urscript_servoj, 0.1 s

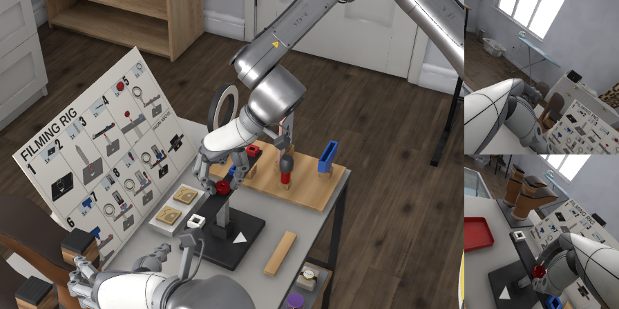R joints 123 45 -114 100 -89 39 -122, 603 -16 156, 0 -2 -100, 91 41 -1, 26, tips 15 30 134, 26 72 135, 7 72 136, -11 43 71. L joints 23 84 5 104 -91 51 -97, 617 348 330, 45 -78 -43, -83 -54 12, 104, tips 9 10 133, 25 -112 135, 6 -113 135, -11 -113 131. Torso joints 526. Base. Camera 249 893 1072, 26 -71 -65, -94 -34 0
servoj([2.1488, 0.7797, -1.9911, 1.7420, -1.5519, 0.6875, -2.1215]) # right
rq_move(191) # right
set_thumb([0.015, 0.030, 0.134]) # right
set_index([0.026, 0.072, 0.135]) # right
set_middle([0.007, 0.072, 0.136]) # right
set_ring([-0.011, 0.043, 0.071]) # right
servoj([0.3993, 1.4659, 0.0827, 1.8080, -1.5813, 0.8911, -1.6868]) # left
rq_move(0) # left
set_thumb([0.009, 0.010, 0.133]) # left
set_index([0.025, -0.112, 0.135]) # left
set_middle([0.006, -0.113, 0.135]) # left
set_ring([-0.011, -0.113, 0.131]) # left
set_torso([0.526])
set_base([0.000, 0.000, 0.0000])

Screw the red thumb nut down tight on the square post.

servoj([2.0164, 0.8627, -1.9033, 1.7037, -1.3694, 0.6017, -2.6439]) # right
rq_move(199) # right
set_thumb([0.015, 0.031, 0.134]) # right
set_index([0.026, 0.071, 0.135]) # right
set_middle([0.007, 0.070, 0.135]) # right
servoj([0.3925, 1.4650, 0.0861, 1.8089, -1.5814, 0.8883, -1.6885]) # left
set_torso([0.527])
set_base([0.000, 0.000, -0.0005])
